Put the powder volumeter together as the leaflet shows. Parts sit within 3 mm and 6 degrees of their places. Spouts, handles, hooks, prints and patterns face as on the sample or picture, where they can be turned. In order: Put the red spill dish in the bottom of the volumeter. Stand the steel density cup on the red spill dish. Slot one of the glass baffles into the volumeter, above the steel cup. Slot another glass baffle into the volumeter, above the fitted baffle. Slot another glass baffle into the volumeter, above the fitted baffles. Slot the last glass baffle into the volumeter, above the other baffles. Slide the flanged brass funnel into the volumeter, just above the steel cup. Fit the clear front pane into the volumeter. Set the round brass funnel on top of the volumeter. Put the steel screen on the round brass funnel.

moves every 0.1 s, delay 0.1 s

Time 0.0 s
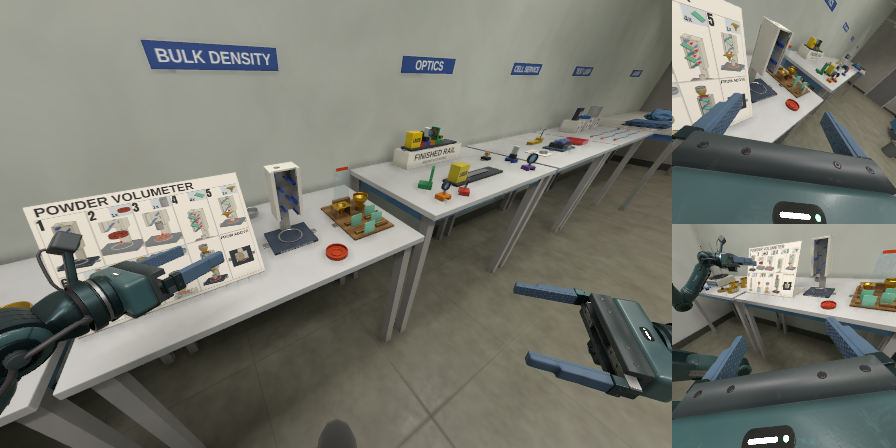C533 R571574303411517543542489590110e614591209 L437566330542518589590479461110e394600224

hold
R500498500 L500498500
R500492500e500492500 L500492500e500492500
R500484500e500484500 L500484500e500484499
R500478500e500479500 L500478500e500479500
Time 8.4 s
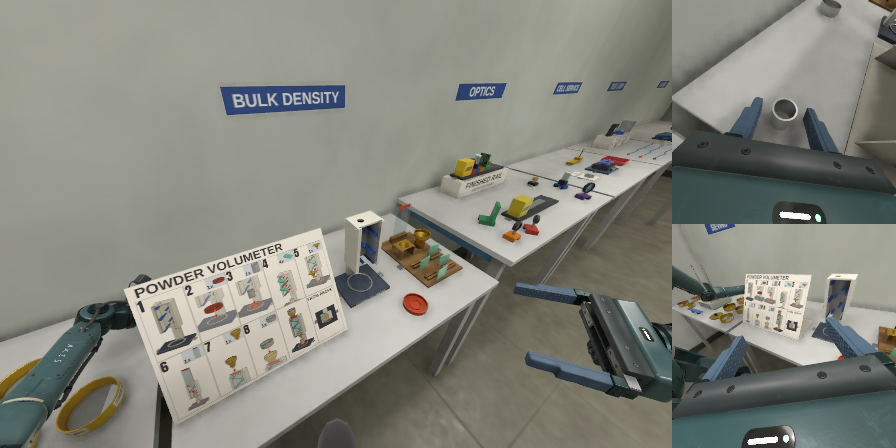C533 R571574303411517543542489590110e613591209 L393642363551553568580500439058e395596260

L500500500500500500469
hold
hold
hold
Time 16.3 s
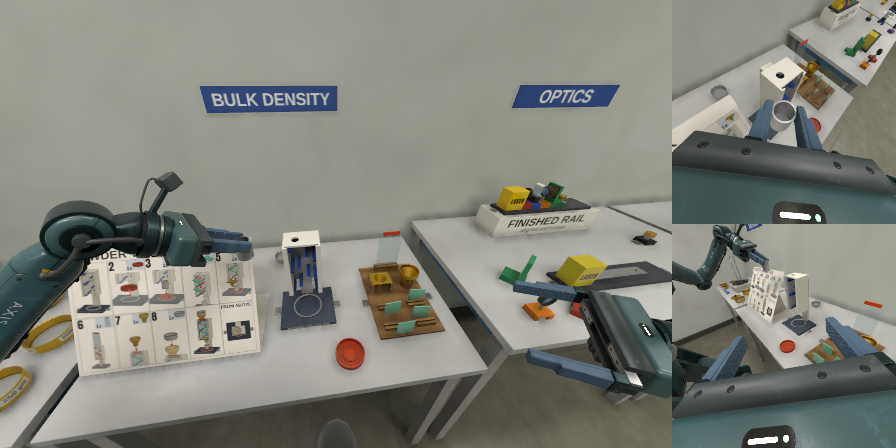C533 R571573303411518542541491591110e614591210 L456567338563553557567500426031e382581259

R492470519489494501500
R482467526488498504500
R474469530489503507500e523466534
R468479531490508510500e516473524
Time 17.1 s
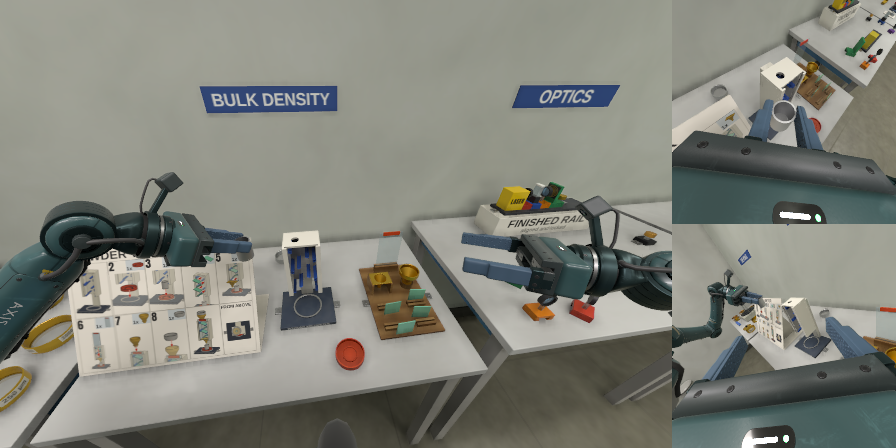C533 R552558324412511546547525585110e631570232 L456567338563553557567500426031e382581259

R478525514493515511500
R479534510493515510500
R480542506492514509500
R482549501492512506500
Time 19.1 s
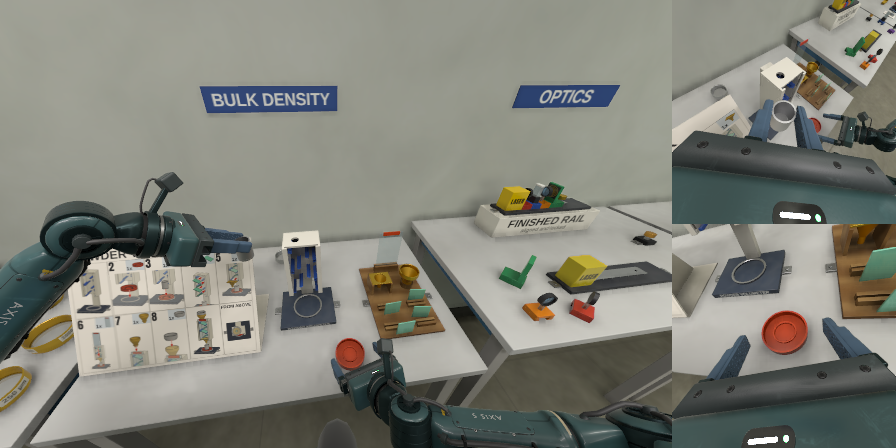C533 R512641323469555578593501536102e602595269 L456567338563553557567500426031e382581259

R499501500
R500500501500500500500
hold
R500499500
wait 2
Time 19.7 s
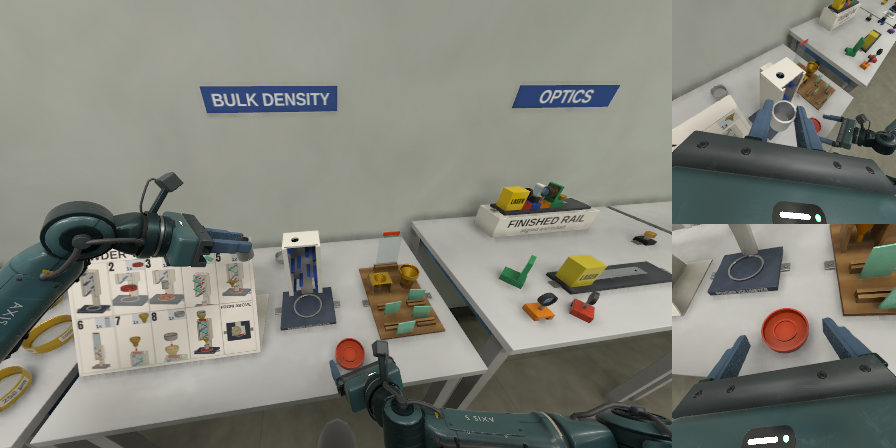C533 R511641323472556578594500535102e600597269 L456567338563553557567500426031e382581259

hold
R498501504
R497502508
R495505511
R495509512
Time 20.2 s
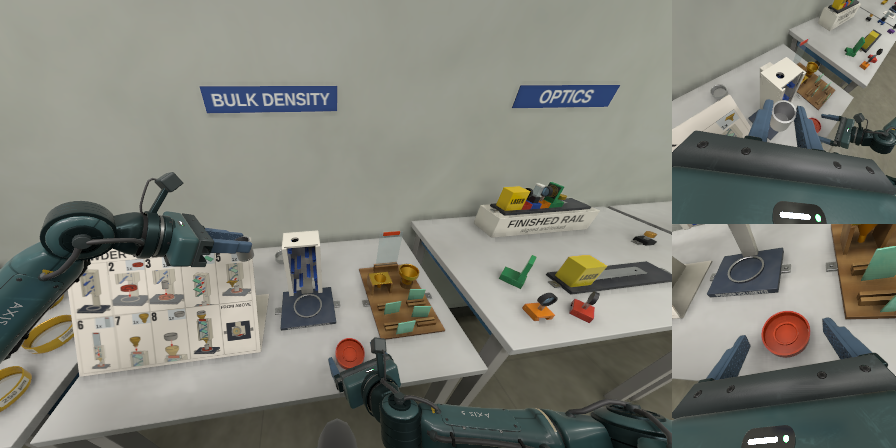C533 R510642326472556578594500534102e599597270 L456567338563553557567500426031e382581259

R496509510
R498507507
R499504503
hold
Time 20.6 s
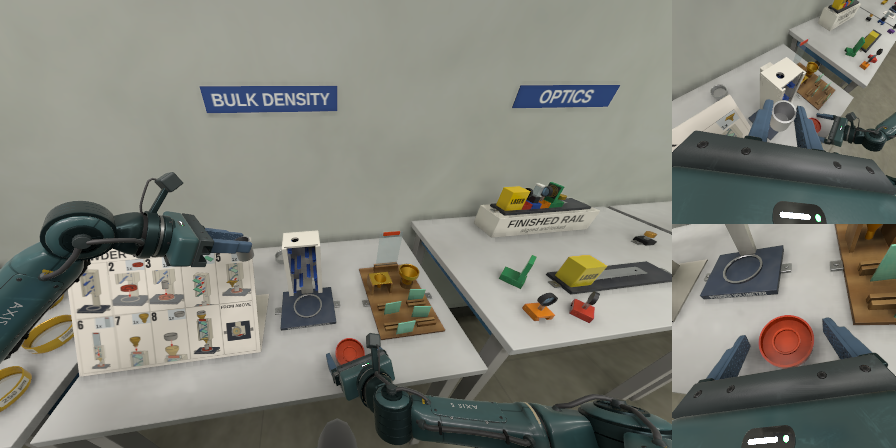C533 R509645329472556578594500534102e596598272 L456567338563553557567500426031e382581259

hold
R500501499500500500467
hold
R500500500
hold
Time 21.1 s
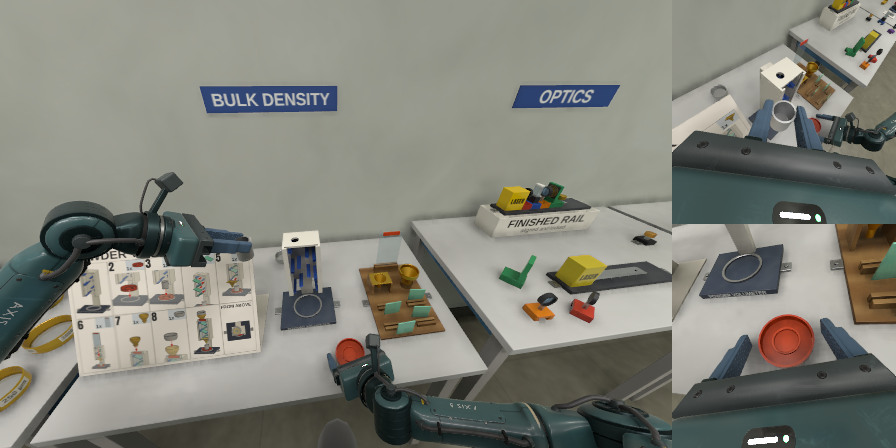C533 R509646329472556578594500534087e596598272 L456567338563553557567500426031e382581259

hold
hold
hold
R500500500500500500494
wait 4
R500493500
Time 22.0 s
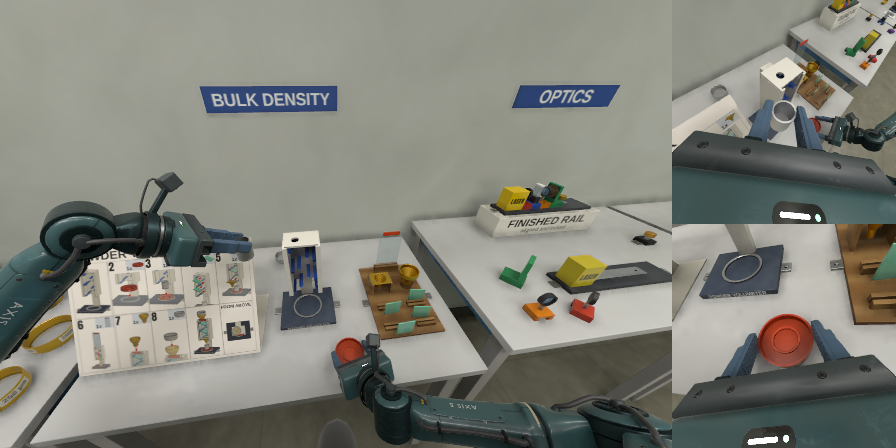C533 R509646329472556578594500534073e596598272 L456567338563553557567500426031e382581259

R498486502
R491483511500502500500
R481483522500505500500
R472487532500506500500
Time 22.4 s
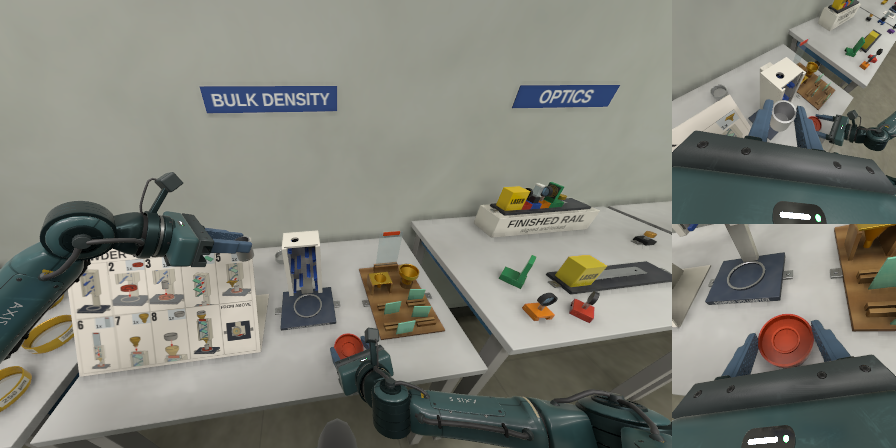C533 R507641331472556578594500534073e595597274 L456567338563553557567500426031e382581259

R466491538500507500500
R463494540500507500500
R463496540500507500500
R465500539500507500500
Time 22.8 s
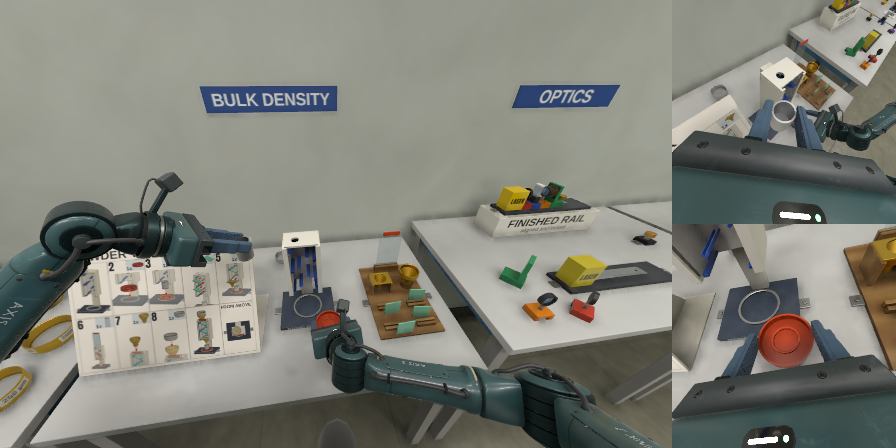C533 R493637346480556580597500524073e577598283 L456567338563553557567500426031e382581259

R468504535500506500500
R476505526500504500500
R486506516500503500500
R494504507
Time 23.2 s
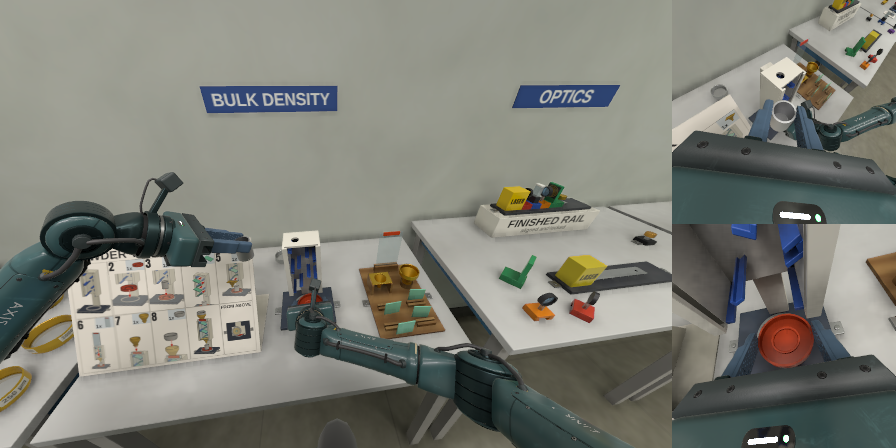C533 R480638361487557581599500515073e556596288 L456567338563553557567500426031e382581259

hold
R500500500
hold
hold
hold
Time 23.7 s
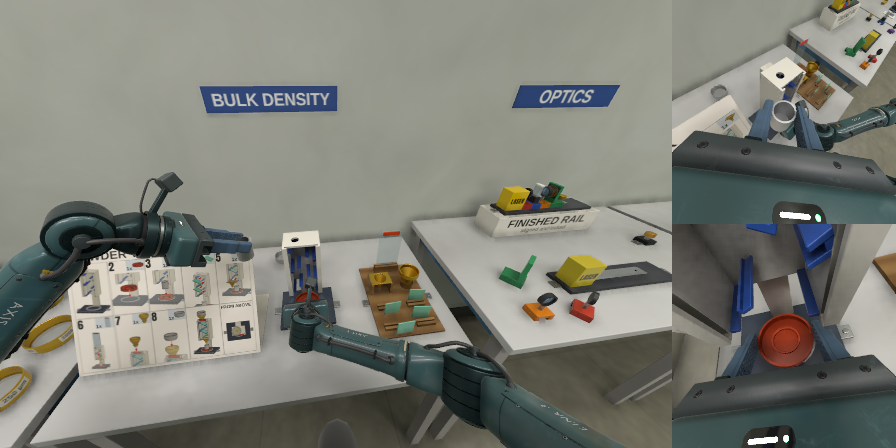C533 R478639363489557582599500514073e553596289 L456567338563553557567500426031e382581259

hold
R500503502500500501500
R500506505
R500507505
R499507503
R500507502500500501500
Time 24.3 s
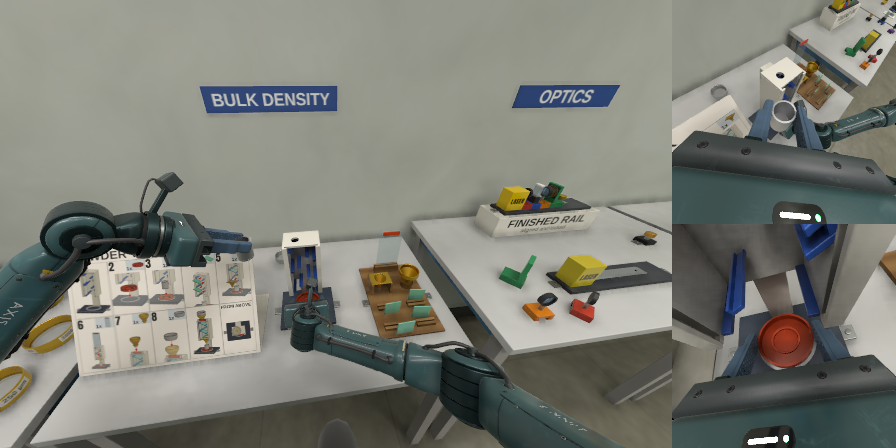C533 R478641364488557582599501514073e552596288 L456567338563553557567500426031e382581259

R500506500
hold
hold
R500501500
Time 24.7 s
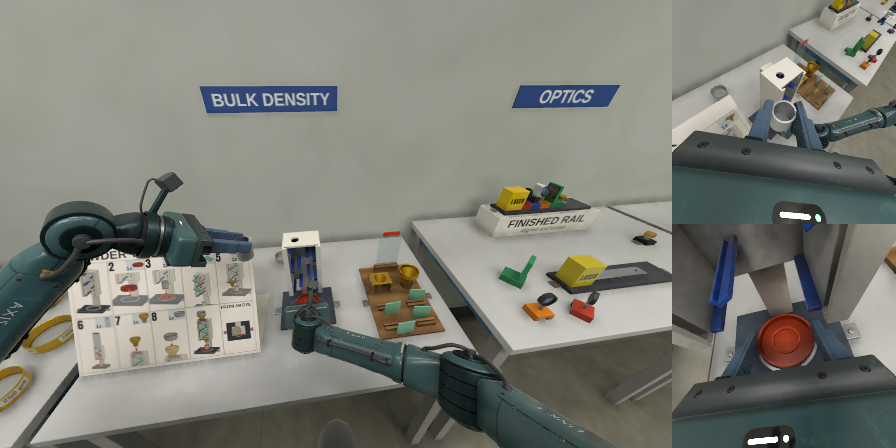C533 R478643365487556582599502514073e551596288 L456567338563553557567500426031e382581259

hold
hold
R500501500500500500518
hold
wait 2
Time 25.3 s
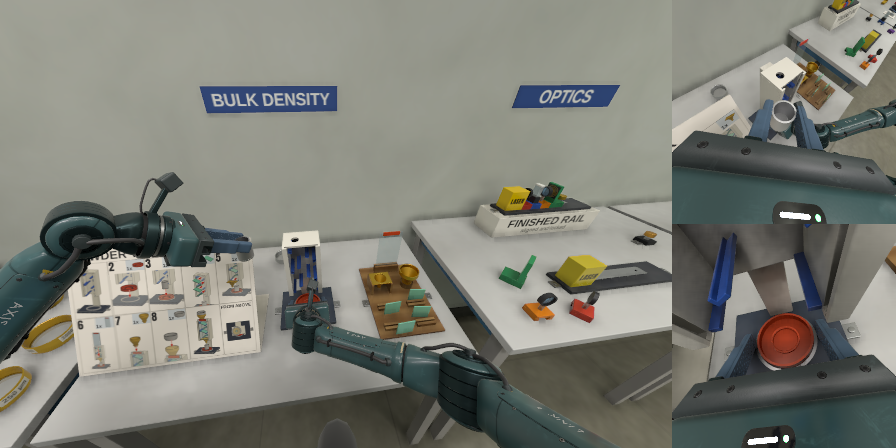C533 R478644364488556582599501514089e551596288 L456567338563553557567500426031e382581259

hold
hold
R500497497 L501502501501501500500
R501493492 L502506502503502499500
R506490486498503501500 L505514503506505498500
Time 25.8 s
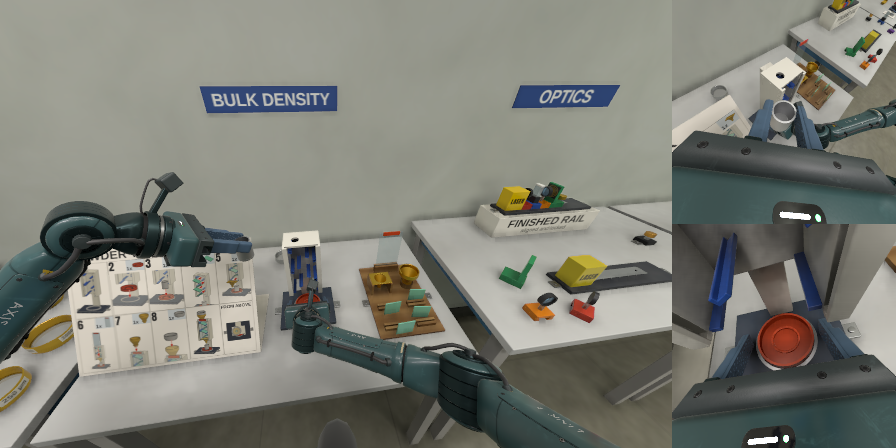C533 R478643363488556582599502514091e553597288 L456568339563552557567501425031e383582258

R514489483495508503500 L508523504510509497500
R521490483493512505500 L510529505513511496500
R527493484491514506500 L512531504514510494500
R530495486491515507500 L513530500515508491500e520532477
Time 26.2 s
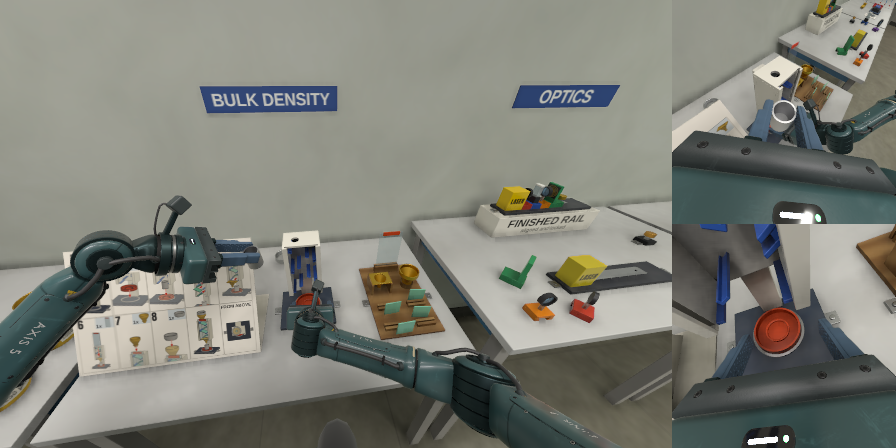C533 R484639357493561579600506504091e557598287 L459576340572542556558508419031e385588253

R532496488491516507500 L513528496515505489500e525534473
R532497489490516506460 L512524494513502487500e528532471
R531496490490515506460 L510520493511499485500e532530469
R530497490490515507460 L507516492509496484500e536528468
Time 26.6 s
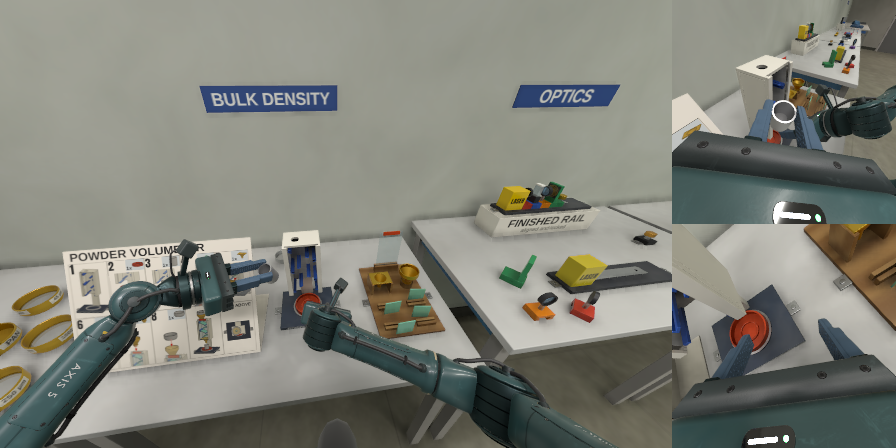C533 R497636352503571570597515480088e564600284 L464587340581517556554516417031e395601242

R530496491490516507460 L504512491506493484500e539525468
R529496491490516506460 L501508491503492483500e539520470
R528496491490516506460 L499506492501491483500
R528495492491516506468 L497505493500491483500
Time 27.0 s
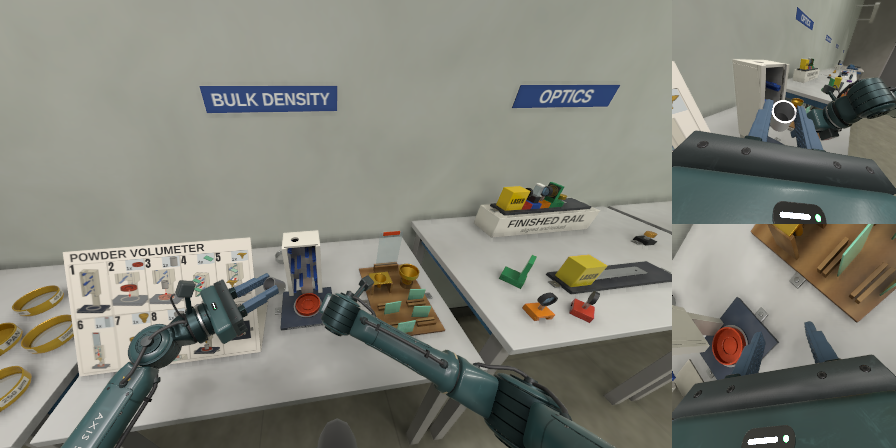C533 R510635348510582557588520456052e570602281 L465593336576492564565509424031e411612229

R527494493491515506500 L496504494498491483500
R526495493490515506500 L495505494496492483500
R526495493490516507500 L494506495494492483500
R526494494490516507500 L494507497493492484500
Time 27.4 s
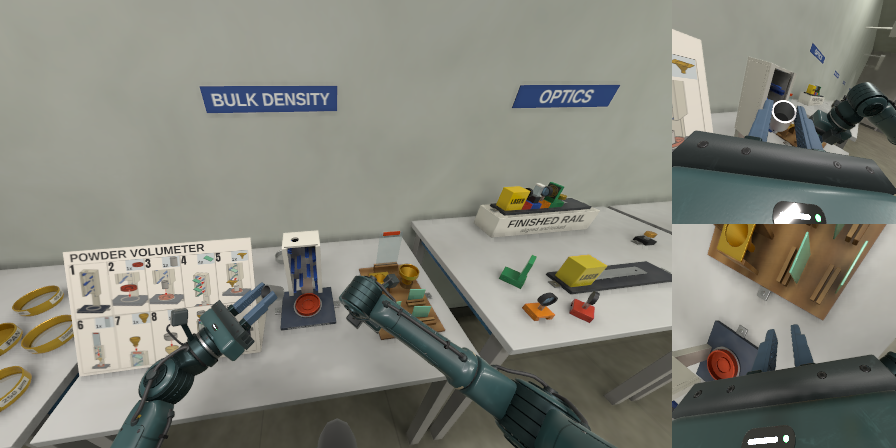C533 R522633345513590542573520435020e574602279 L463595333563476574574490434031e427616218

R526494494491515506500 L495507498492493484500
R525496495491515506500 L497508499490495484500
R524497496490516507500 L498510500489496484500
R524497496490516507500 L501511502488496485500
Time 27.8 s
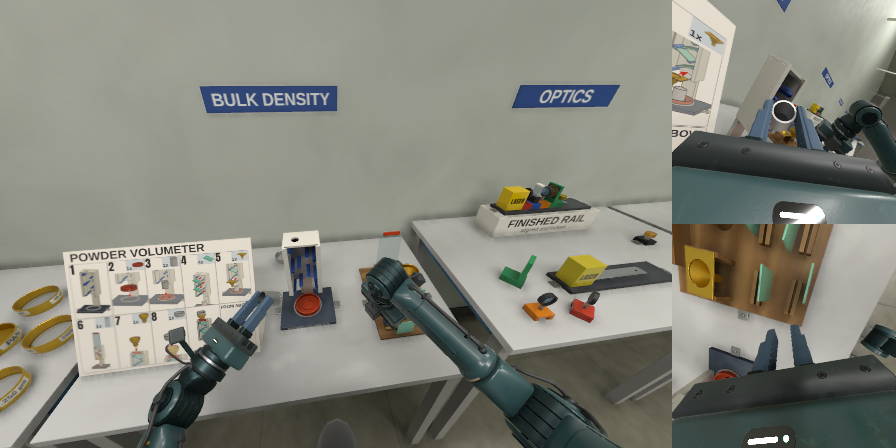C533 R533630342511596526554516417020e577603278 L461598332548472583575464444031e436616212

R524499497490515506500 L504512504487497486500
R523502498490515506500 L508513506487498487500
R522503499491514506500e511495501 L512515508486499488500
R518504498493512505500e515493502 L517515510484500491500
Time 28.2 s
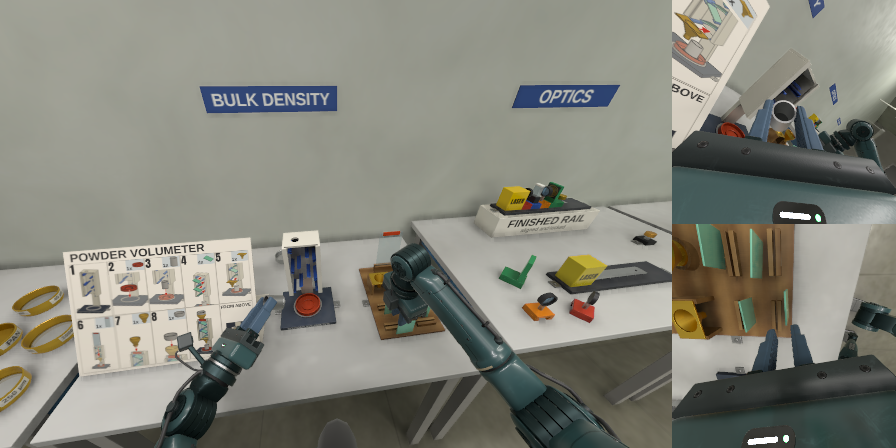C533 R543630341505599509532507405020e579602277 L462604334539479590566439457031e437616210

R512503500495508503500e511494502 L521515511484500496500
R505502500497504502500e506497502 L520517511485500501500e422483551
R502501500499502501500 L514521509486499508500
L509524507487499515500
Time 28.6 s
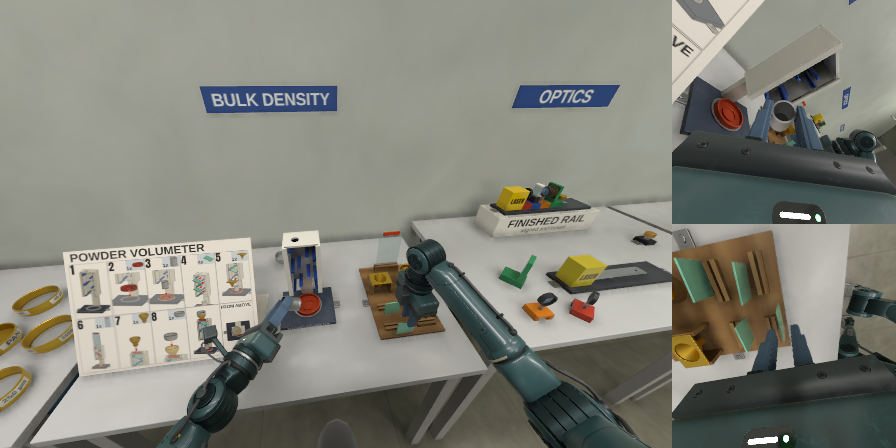C533 R549631340500600500520500402020e584600278 L471609339538496592560425472031e413612223

L505522506489500518500
L503520506490500518500
L502519505491501518500
L503517506492502519500
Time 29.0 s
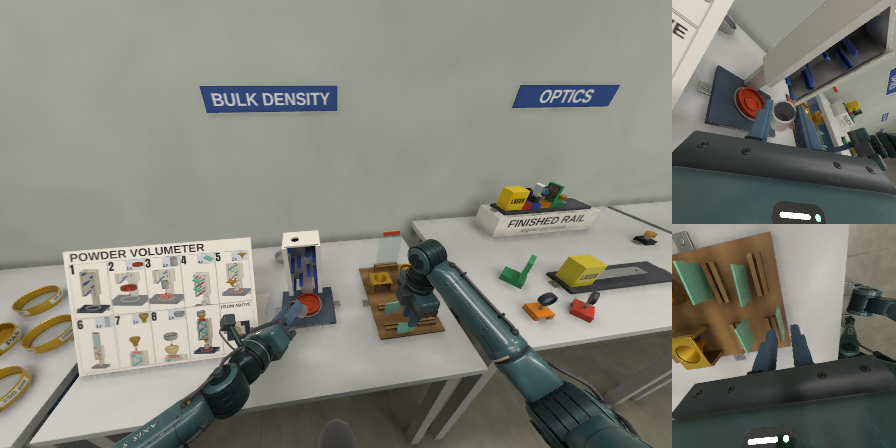C533 R549631340500600500519500402020e584600278 L475620343535523591578440485031e397602246

L505515507492502519500
L506514509493502518500
L507513511493501518500
L508511513494500518500
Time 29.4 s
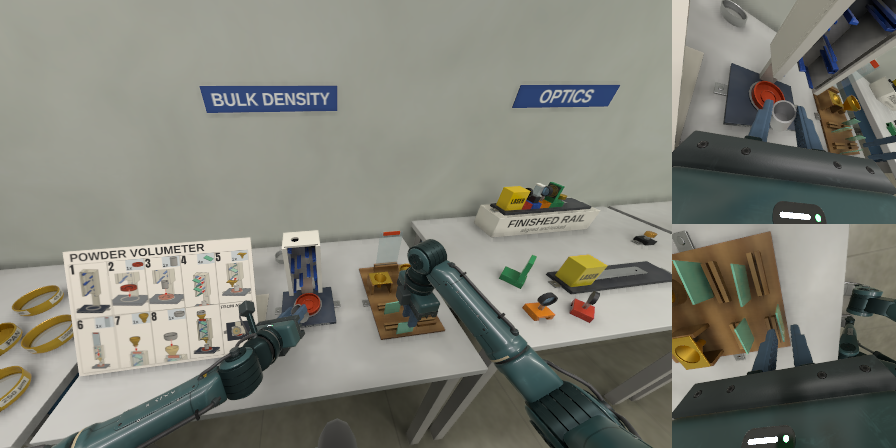C533 R549631340500600500519500402020e584600278 L477626345530540587591459488031e398600256

L507510516495498518500
L505509519496496518500
L501507519498493517500
L498504517499491514500
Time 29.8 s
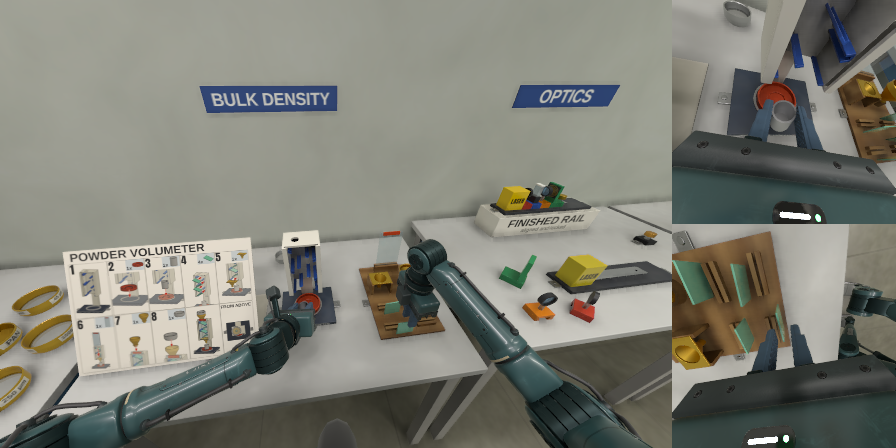C533 R549631340500600500519500402020e584600278 L480631352515553584598484493031e407600268

L498502512500493509500
L499500508500495505500
hold
hold
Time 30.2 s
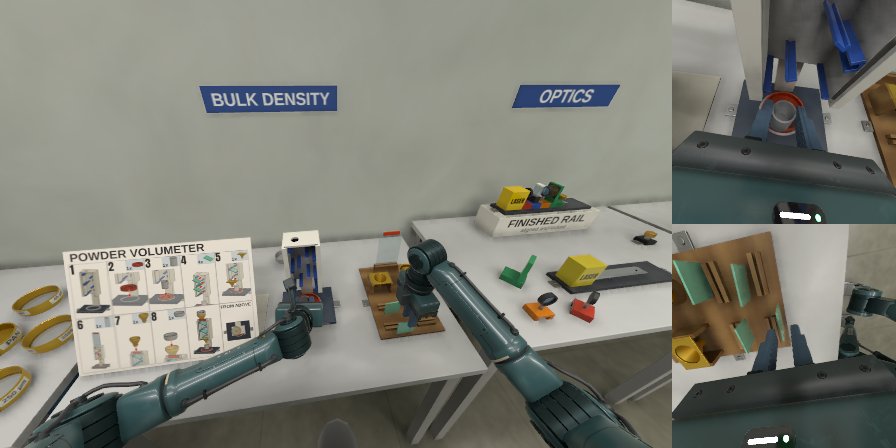C533 R549631340500600500519500402020e584600278 L480633358498555583600500503031e416601274

hold
hold
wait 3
L500501504
L501502509500500499500
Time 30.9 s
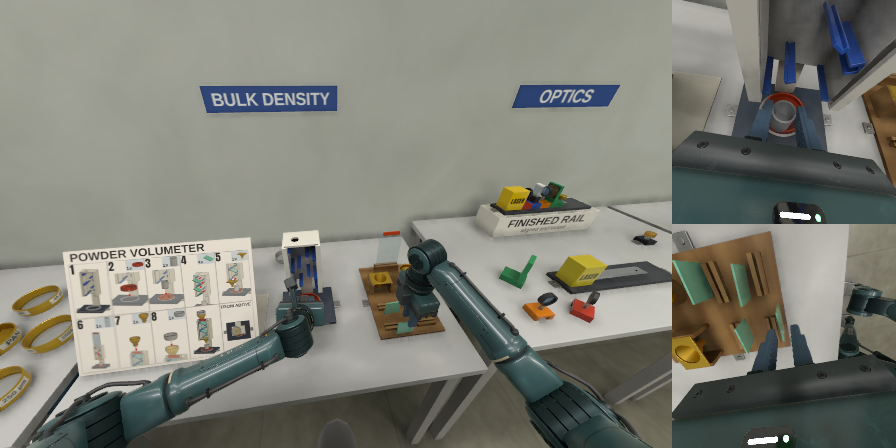C533 R549631340500600500519500402020e584600278 L480633359497555583600500504031e416601275

L502503513
L502504514500500498500
L502505510
L500506505
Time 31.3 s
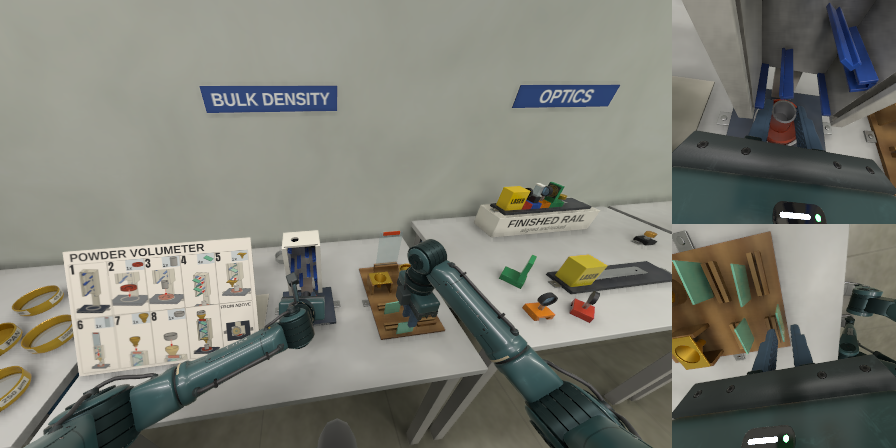C533 R549631340500600500519500402020e584600278 L481635364498555583600497504031e418601276

L500506502
L500506500
hold
hold
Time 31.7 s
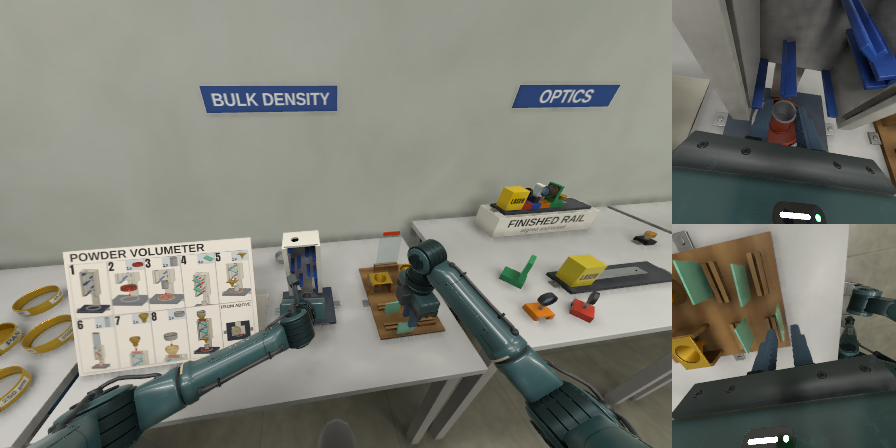C533 R549631340500600500519500402020e584600278 L481637364498555583600497504031e419601276

hold
L500501500500500500517
hold
hold
hold
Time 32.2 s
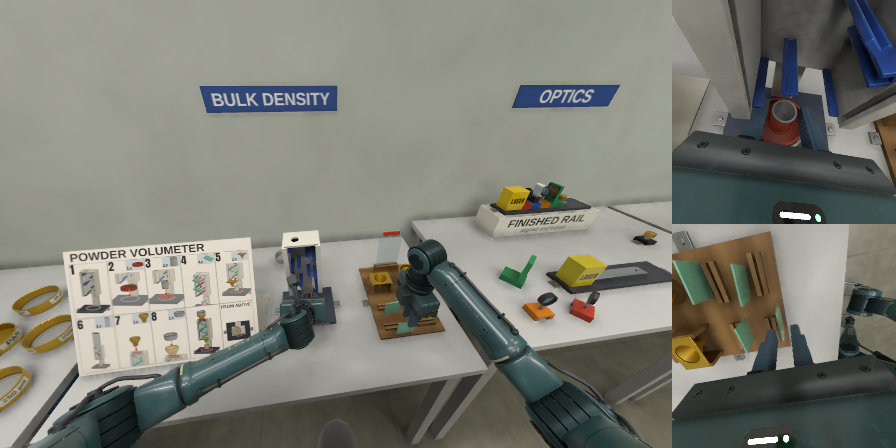C533 R549631340500600500519500402020e584600278 L480637364498555583600497504048e419601276

R500502501500500500494 L500499496
R499506503 L501497490
R498512504 L500493479
R499517503501501500500 L498488467499500501500
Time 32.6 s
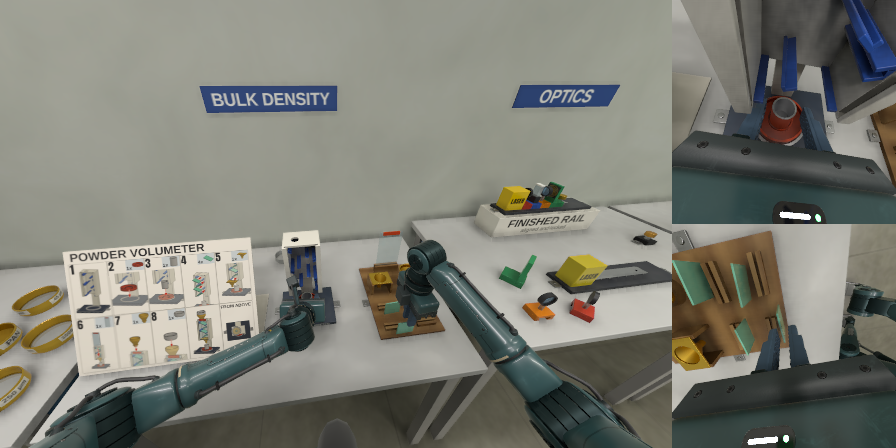C533 R549633341500600500519500402014e584600278 L481636362498555583600497504048e418602275

R500518501 L492480462498501501500
R500515500 L484472464497501500500
R500509500 L476466471497501500500
R500504500 L471462478497501500500
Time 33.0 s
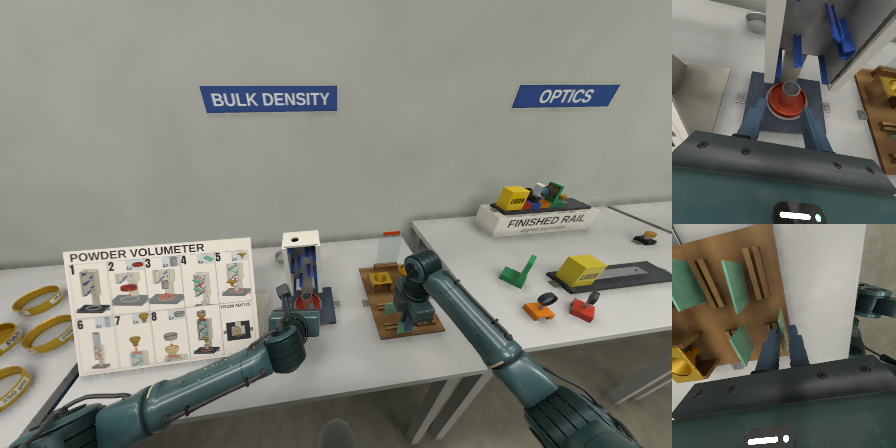C533 R548640342500600501518501402014e583601277 L476626346499558582600498503048e406599269

R500501500500500500486 L468460485496501501500
L466459490496500501500
L465459495497500500500
L464459500497501500500
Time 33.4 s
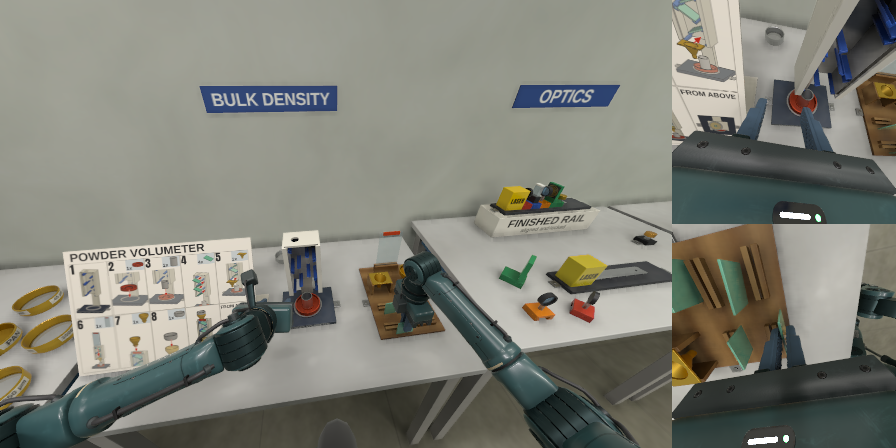C533 R548641342500600501518501402004e583601277 L464611340500561579600499501048e396592267

L464459503496501500500
L464459506496501500500
L463461509497501500540
L463462511497501500540
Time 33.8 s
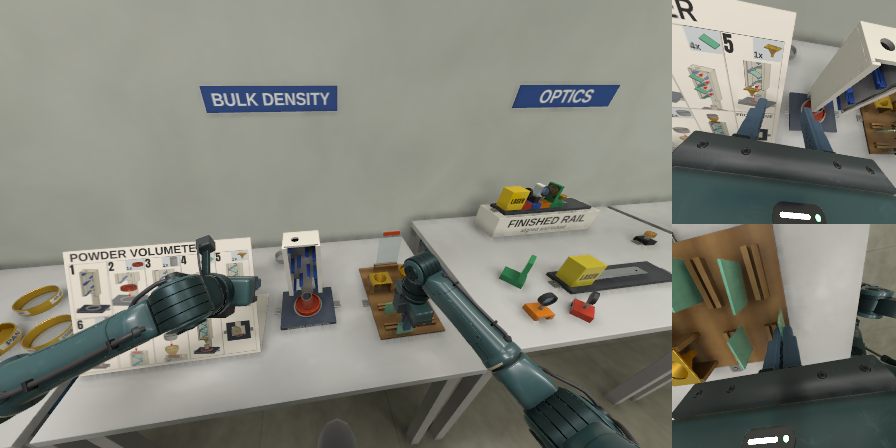C533 R548641342500600501518501402001e583601277 L449594340501565576600499499048e383578265

L463462512497501500540
L463463513497501500540
L464465512497501500537
L465467511497501500500
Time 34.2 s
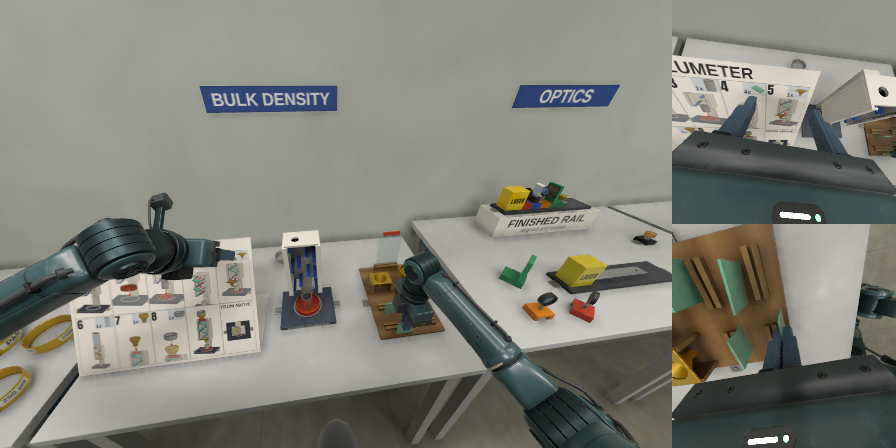C533 R548641342500600501518501402001e583601277 L433578345502568574600500497079e375564261

L471472508497500500500
L480481505498500501500
L489490503
L495496501500500500500
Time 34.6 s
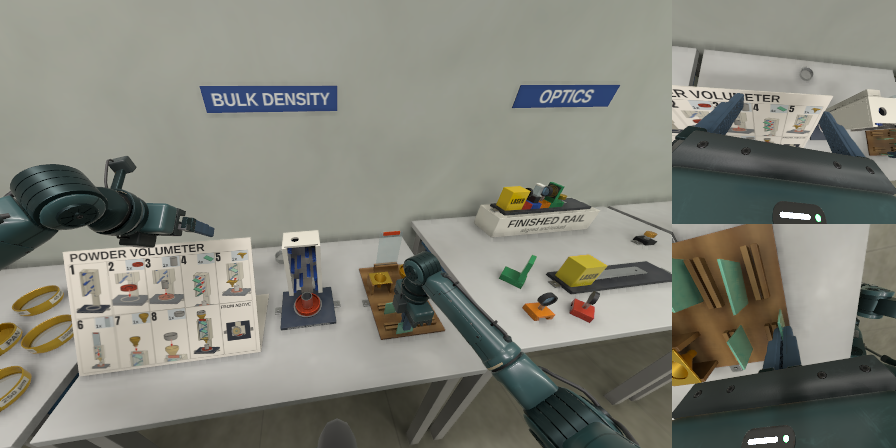C533 R548641342500600501518501402001e583601277 L421566349503570571600500496107e373557259

hold
hold
hold
R500493500
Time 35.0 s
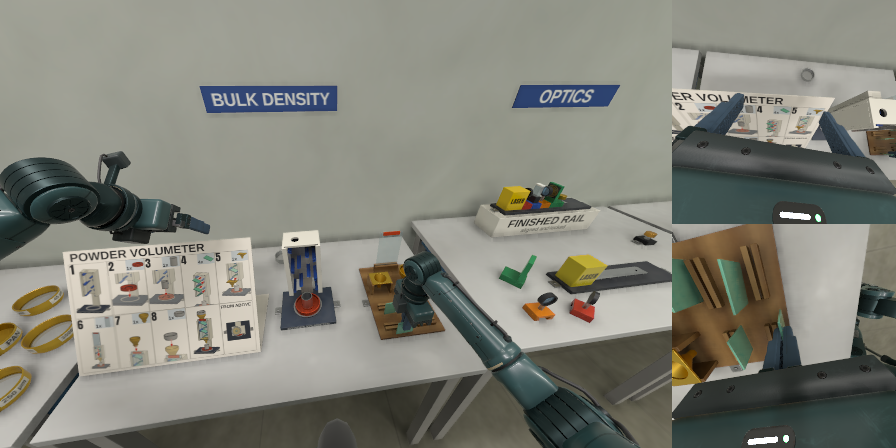C533 R548641342500600501518501402001e583601277 L419565349503570571600500496107e372557258

R499486500
R496482501504499500500
R492483502508498500500
R484487502513497499500
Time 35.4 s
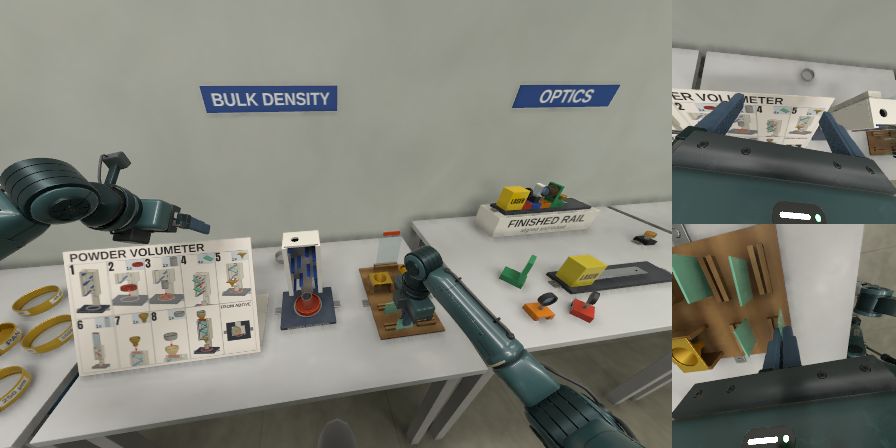C533 R547635342500600505519505402001e584601277 L419565349503570571600500496107e372557258

R477491502517497499500
R473494502518496499500
R472496502518496499500
R472496501518496499500
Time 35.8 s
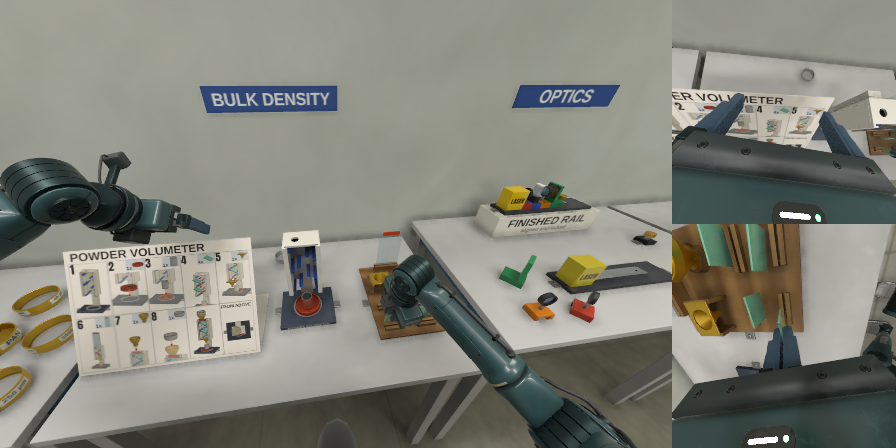C533 R538631343500596529524528407001e583603274 L419565349503570571600500496107e372557258

R473495501519497499500
R473495501519497499500
R472495501518496499500
R472494501518496499500
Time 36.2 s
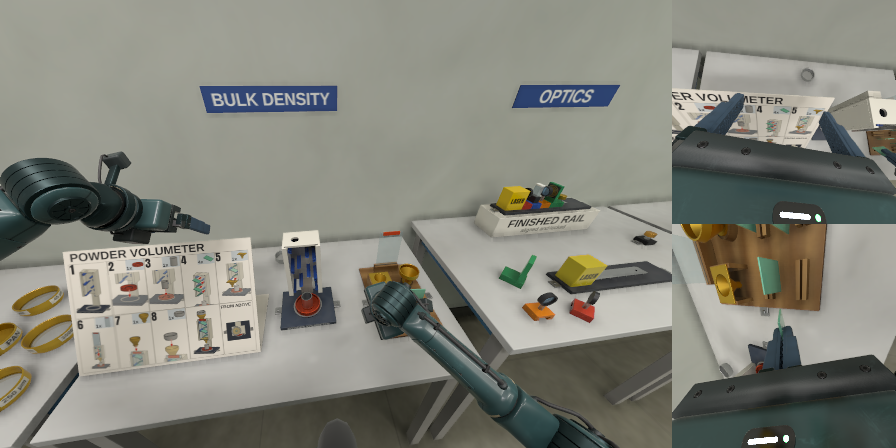C533 R526629343500584554529552419001e582607270 L419565349503570571600500496107e372557258

R473493501519496500500
R473492500519496500500
R473492500518496499500
R473491500518496499500
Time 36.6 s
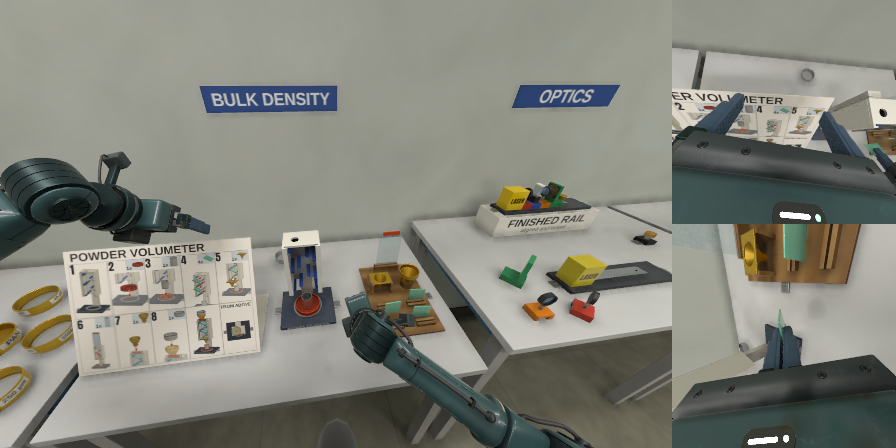C533 R514626343497566575533571438001e579609266 L419565349503570571600500496107e372557258

R473491499519496499500
R473490499519496499500
R473490500519497499500
R474490500519497499500
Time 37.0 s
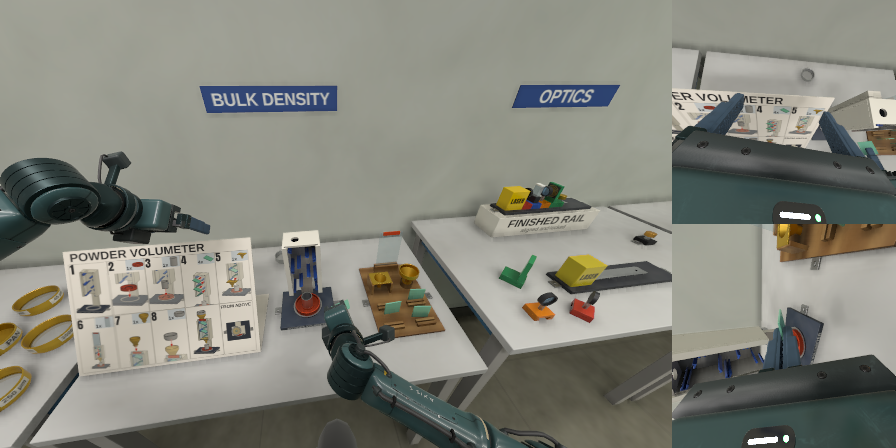C533 R502622343494543590537585462001e574611264 L419565349503570571600500496107e372557258

R473489500518496499500
R473489500518496499500
R474489501518496499500
R477491501517497499500
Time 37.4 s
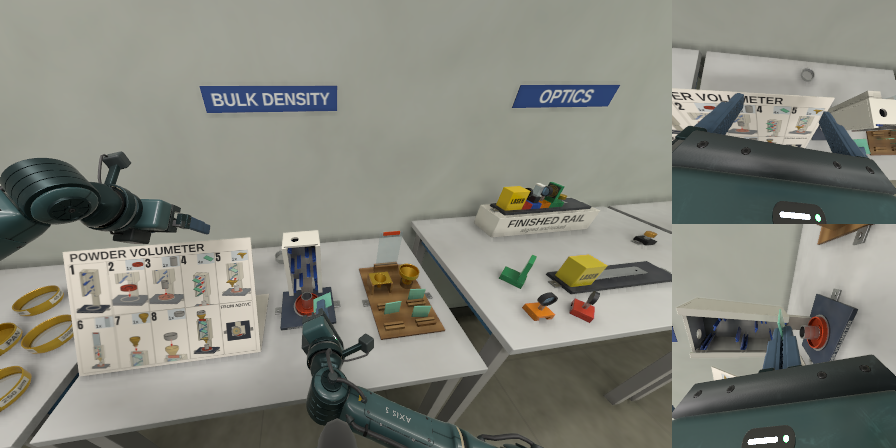C533 R491617343489518598540591488001e568613264 L419565349503570571600500496107e372557258

R480493501514497499500
R487496502509498500500
R494498504504499500500
R498499504
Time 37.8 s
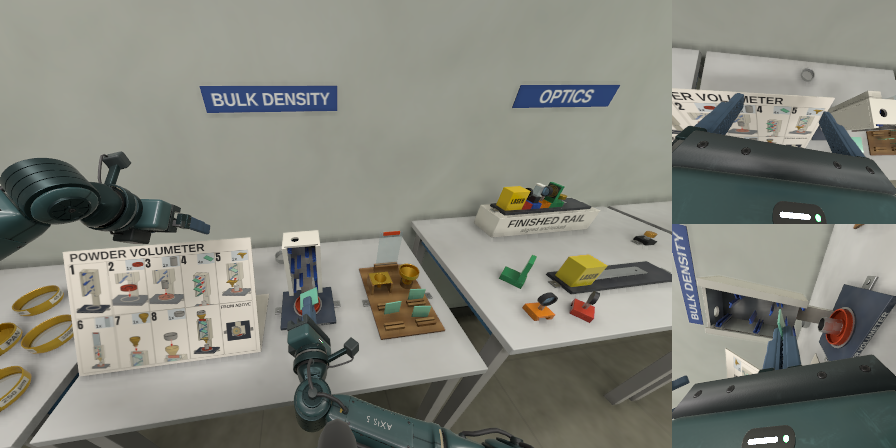C533 R484615344486500599541591505001e563613265 L419565349503570571600500496107e372557258

R499500503
R500500502500500500500
hold
hold
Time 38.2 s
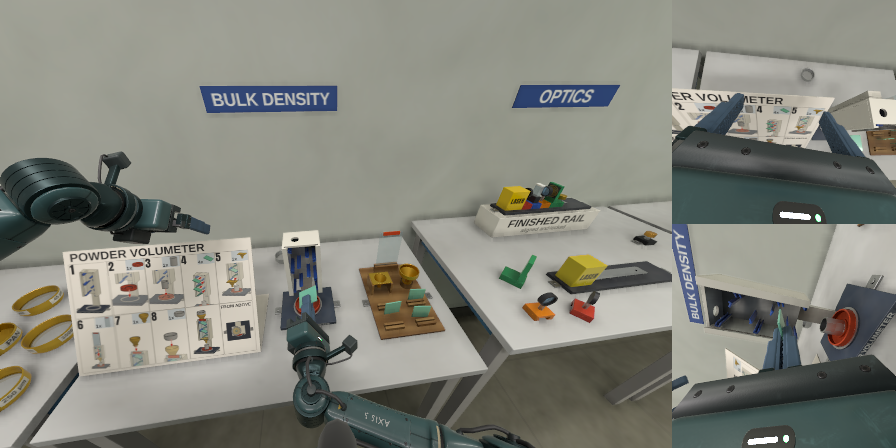C533 R483614345486500599541591506001e562612266 L419565349503570571600500496107e372557258

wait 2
R500500501
R500500502
R500500504
R500500505501500501500
R500500506
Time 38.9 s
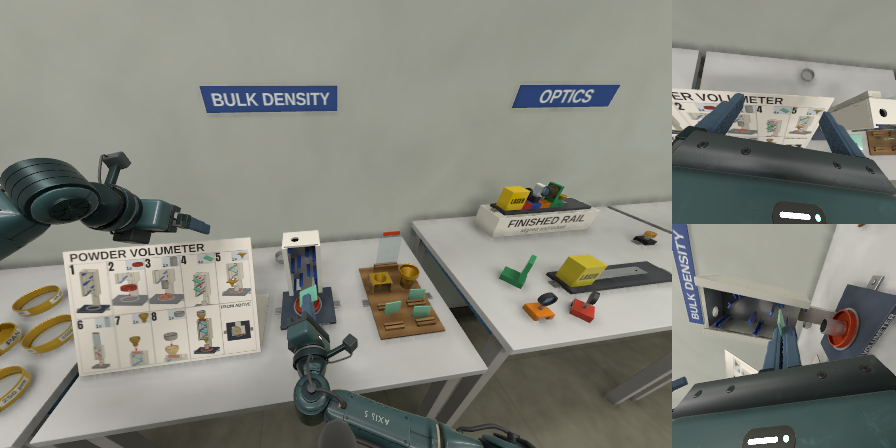C533 R483615346486500599541591506001e562612266 L419565349503570571600500496107e372557258

R500499506
R500499505
R499500505
R499500505
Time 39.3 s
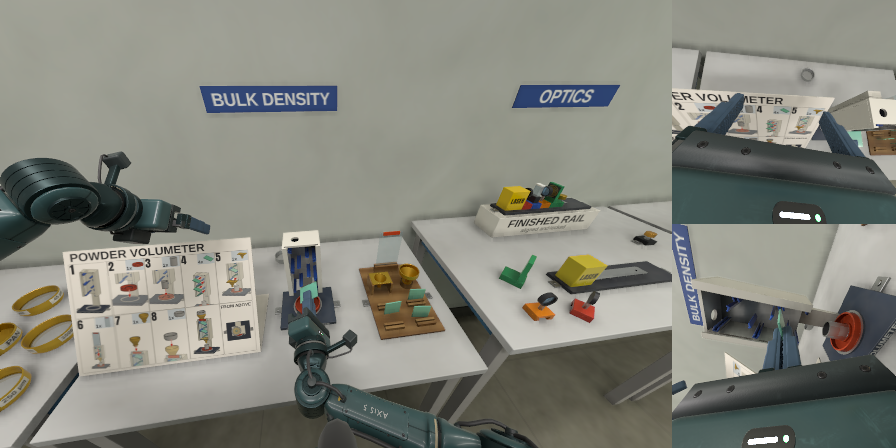C533 R483614348486499599540591507001e561611268 L419565349503570571600500496107e372557258

R500500505500501501500
R500500505
R499500504500500500500
R499500503
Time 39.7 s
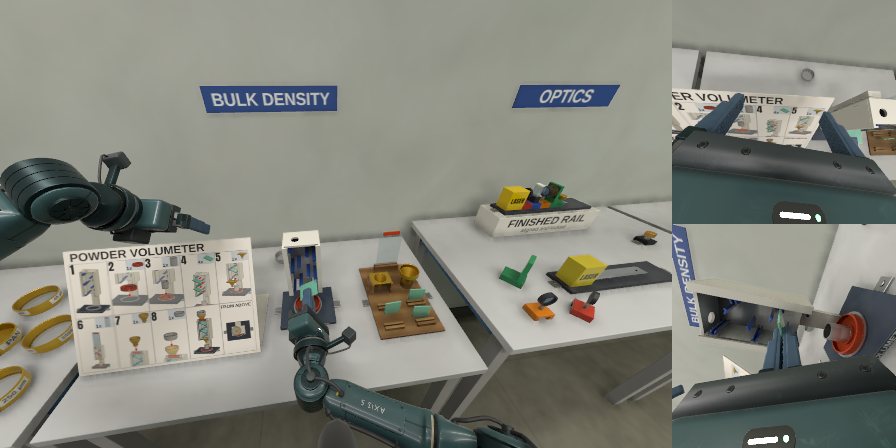C533 R483614351487499599539592506001e560611268 L419565349503570571600500496107e372557258

R500500502
hold
hold
hold
R499500506
